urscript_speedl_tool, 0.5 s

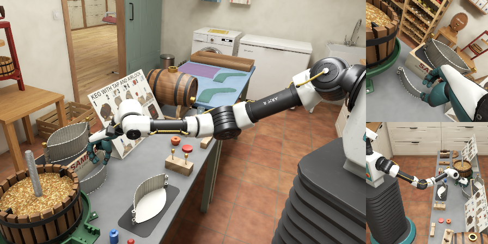R -250 574 736, -2 99 -10, -97 0 25, 19, tips 15 30 125, 23 64 125, 6 64 125, -10 40 66, -21 39 59. Base. Camera 683, 4 48 88, 100 -8 0

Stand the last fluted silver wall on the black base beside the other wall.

speedl(in_tool([-0.002, 0.000, 0.030, 0.00, 0.00, 0.00]), a=5)
rq_move(203)
set_thumb([0.000, 0.000, 0.000])
set_index([0.000, 0.000, 0.000])
set_middle([0.000, 0.000, 0.000])
set_ring([0.000, 0.000, 0.000])
set_little([0.000, 0.000, 0.000])
set_base([0.000, 0.000, 0.000])
